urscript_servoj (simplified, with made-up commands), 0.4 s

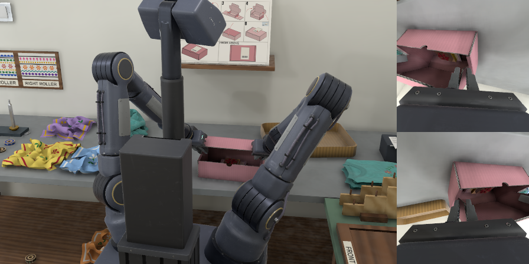R joints 32 14 32 126 29 0 -55, 486 -169 94, 66 35 -67, -34 93 16, 14. L joints -43 23 -26 123 -21 -1 26, 485 41 100, 62 -35 -70, 26 94 -23, 15. Torso joints 388. Base. Camera -960 -275 801, 90 21 -39, 22 -98 -1
right: servoj([0.5520, 0.2524, 0.5635, 2.2045, 0.4997, 0.0050, -0.9644])
right: rq_move(222)
left: servoj([-0.7537, 0.3997, -0.4492, 2.1405, -0.3667, -0.0256, 0.4611])
left: rq_move(221)
set_torso([0.388])
set_base([0.000, 0.000, 0.0000])

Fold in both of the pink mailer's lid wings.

right: servoj([0.5574, 0.2572, 0.5664, 2.1993, 0.4902, 0.0138, -0.9770])
right: rq_move(228)
left: servoj([-0.9119, 0.4581, -0.6295, 2.1920, -0.3667, -0.1543, 0.4271])
left: rq_move(228)
set_base([0.000, 0.000, -0.0005])
